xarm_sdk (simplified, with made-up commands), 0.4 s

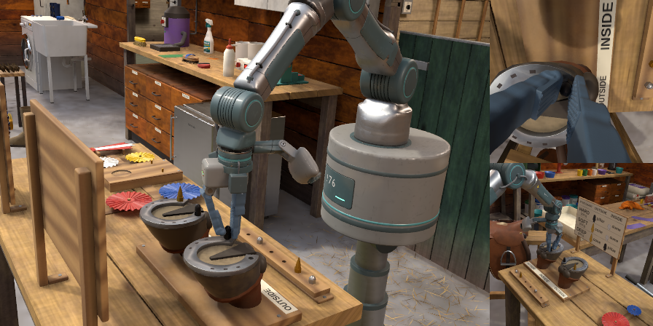R 618 303 138, -1 -2 -100, -99 17 0, 12. Base. Camera 1004 1180 622, -40 -85 -34, -91 40 5
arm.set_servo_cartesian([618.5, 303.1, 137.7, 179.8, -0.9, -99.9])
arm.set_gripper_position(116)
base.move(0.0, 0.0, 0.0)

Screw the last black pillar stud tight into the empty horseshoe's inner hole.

arm.set_servo_cartesian([622.5, 308.1, 138.0, 180.3, -0.2, -155.0])
arm.set_gripper_position(72)
base.move(0.1, 0.0, 0.0)
